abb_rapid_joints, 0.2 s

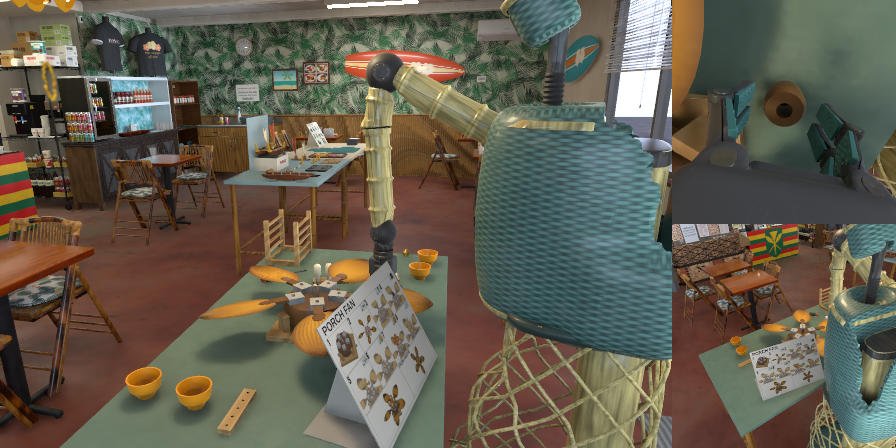R joints 123 -6 6 128 23 5 72, 518 -146 812, 0 0 -100, -100 -6 0, 80. Torso joints 724. Base. Camera -47 1220 1491, 46 -85 -27, -88 -47 -2
MoveAbsJ [123.2,-6.1,6.3,127.6,23.3,4.9,72.1], vmax, fine, tool0;
g_MoveTo 79.8;
Set_torso [724.5];
Set_base [0.0,0.0,0.0];

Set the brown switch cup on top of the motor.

MoveAbsJ [122.0,-6.0,6.4,127.1,23.3,5.7,72.0], vmax, fine, tool0;
